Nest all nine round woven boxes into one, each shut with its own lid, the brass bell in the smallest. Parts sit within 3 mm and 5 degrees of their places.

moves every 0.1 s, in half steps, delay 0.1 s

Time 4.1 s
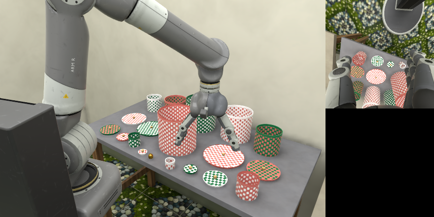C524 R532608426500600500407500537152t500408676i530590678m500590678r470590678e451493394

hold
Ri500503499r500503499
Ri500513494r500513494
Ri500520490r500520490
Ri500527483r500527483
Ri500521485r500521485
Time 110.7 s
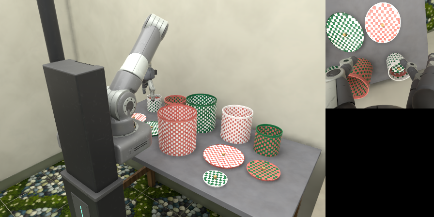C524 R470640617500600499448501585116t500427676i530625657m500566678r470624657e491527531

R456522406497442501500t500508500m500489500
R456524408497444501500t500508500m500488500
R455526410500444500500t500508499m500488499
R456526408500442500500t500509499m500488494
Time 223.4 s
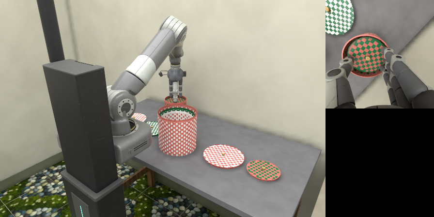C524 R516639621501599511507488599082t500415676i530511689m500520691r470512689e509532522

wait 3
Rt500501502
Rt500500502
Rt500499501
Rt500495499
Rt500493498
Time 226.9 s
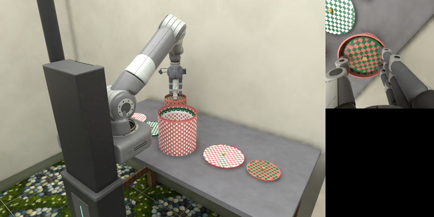C524 R516635621501599511507489599087t500402673i530503687m500513689r470503687e508530521

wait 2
R501482498
R499462496
R500440485
R500426473e493464464
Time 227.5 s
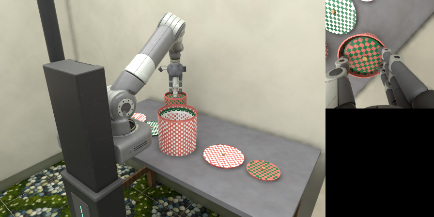C524 R516630620501599511507489599087t500402673i530503687m500513689r470503687e507528520

R499416458
R499414445
R497412438
R497412438
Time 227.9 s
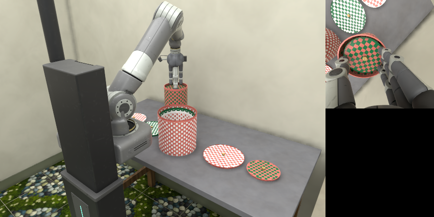C524 R516609608501599512507488599087t500402673i530503687m500513689r470503687e502514505

R499414437
R498416434499500502500
R498422428e457458432
R498428420
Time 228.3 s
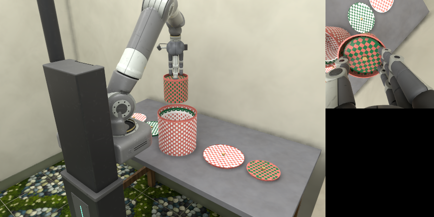C524 R516590593501599513507487599087t500402673i530503687m500513689r470503687e492503490

R499440411
R497454405
R496470406499498502500
R497482411
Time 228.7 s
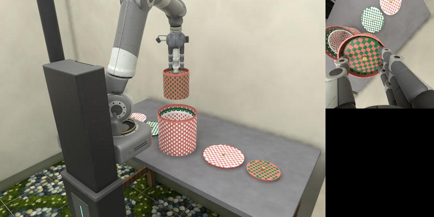C524 R515581576501599513507487599087t500402673i530503687m500513689r470503687e478496479

R499490411
R497492411
R496494413e402500498
R499500418
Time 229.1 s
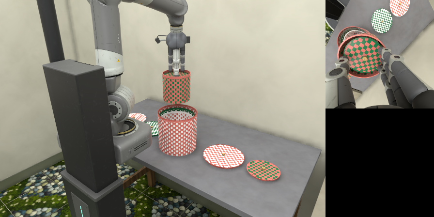C524 R514578554501599514506486599087t500402673i530503687m500513689r470503687e446492475

R500510429499500502500
R501524452
R498530472
R500530485
